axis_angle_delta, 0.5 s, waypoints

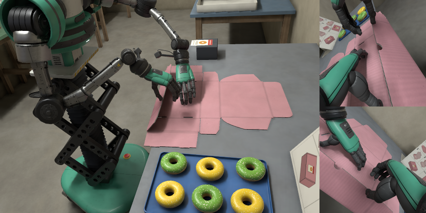R 426 -114 873, 8 0 -100, 98 16 8, 38, tips 14 24 124, 21 76 125, 4 76 125, -13 77 122, -28 79 109. L 468 16 797, 2 -3 -100, -22 98 -3, 96, tips 16 37 105, 21 -130 107, 6 -130 108, -12 -131 105, -30 -124 85. Base. Camera 624 -989 1442, -21 80 -56, 98 19 -10

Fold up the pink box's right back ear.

right position: 5.0 -4.1 3.4; rotation: 0.04 0.08 1.00 16.5; gripper: 4.4; thumb: 0.1 -0.6 0.0; index: 0.0 0.0 0.0; middle: 0.0 0.1 -0.1; ring: 0.0 0.0 0.0; little: 0.0 0.1 0.0
left position: -0.4 0.4 -1.6; rotation: 0.70 0.61 -0.38 1.8; thumb: -0.1 -0.5 0.4; index: 0.0 0.0 0.0; middle: 0.1 1.2 0.7; ring: 0.0 0.0 0.0; little: 0.0 -0.1 -0.1
base: 0.0 0.0 0.0
